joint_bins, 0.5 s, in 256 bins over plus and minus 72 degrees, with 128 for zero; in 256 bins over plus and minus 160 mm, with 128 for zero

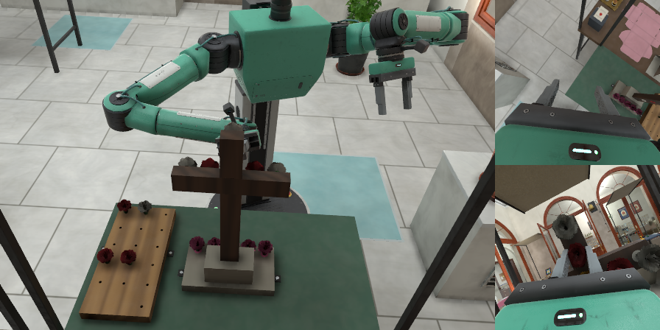R joints 77 59 -86 123 -35 -92 109, 638 -344 1252, 81 -41 42, -32 -91 -26, 33. L joints 116 29 -87 97 -94 94 72, 632 99 1303, 50 5 -87, 9 -100 0, 72. Torso joints 678. Base. Camera 1351 -564 1845, -72 26 -65, 31 95 4

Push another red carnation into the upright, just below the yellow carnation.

128 128 128 131 128 126 127 102 128 128 128 128 128 128 128 166 128 128 128 128
